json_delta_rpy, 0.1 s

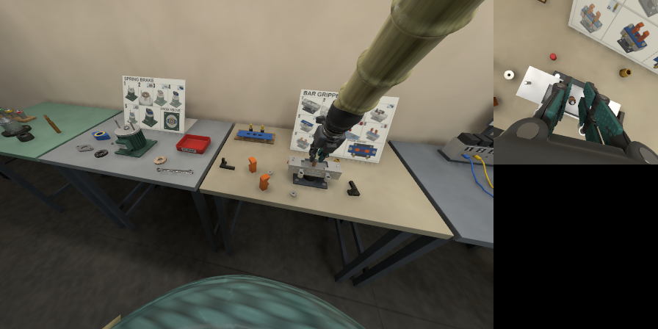R 694 -125 124, 36 5 -93, 15 -99 0, 22. Base. Camera 132 20 531, 72 18 -67, 24 -97 0

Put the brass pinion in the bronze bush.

{"arm": {"position": {"x": 10.7, "y": -10.6, "z": 14.5}, "rotation": {"roll": 0.1, "pitch": -0.5, "yaw": 0.0}, "grip": 0.33}}
